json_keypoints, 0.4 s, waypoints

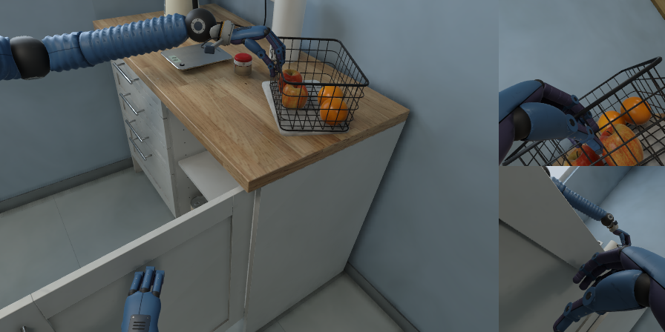R 626 259 246, -19 66 -73, -10 73 68, 56, tips 15 6 144, 23 77 142, 6 76 142, -10 77 138. L 802 843 518, 67 -7 -74, -73 -19 -65, 7, tips 14 -24 144, 23 -47 142, 6 -45 141, -11 -44 139. Camera 863 -65 940, -10 75 -66, 98 17 5
{"right": {"points": [648.2, 180.1, 333.5, 629.2, 231.1, 220.0, 621.9, 286.5, 271.6], "thumb": [14.5, 5.5, 143.6], "index": [23.1, 76.9, 141.7], "middle": [6.2, 76.3, 141.7], "ring": [-10.3, 77.4, 137.5]}, "left": {"points": [721.7, 850.5, 606.8, 792.5, 840.1, 509.5, 812.1, 845.2, 526.9], "thumb": [14.3, -24.5, 144.3], "index": [23.2, -47.3, 141.7], "middle": [6.1, -45.0, 141.3], "ring": [-10.8, -44.2, 138.5]}}

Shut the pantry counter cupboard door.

{"right": {"points": [616.4, 201.8, 333.3, 599.0, 254.2, 220.2, 594.3, 309.6, 272.2], "thumb": [14.4, 6.1, 143.4], "ring": [-10.2, 77.6, 137.5]}, "left": {"points": [721.1, 850.3, 607.7, 790.5, 839.6, 509.1, 813.5, 845.7, 529.7], "thumb": [14.3, -21.3, 144.3], "index": [23.2, -51.2, 141.4], "middle": [6.1, -49.0, 141.0], "ring": [-10.8, -48.8, 138.4]}}
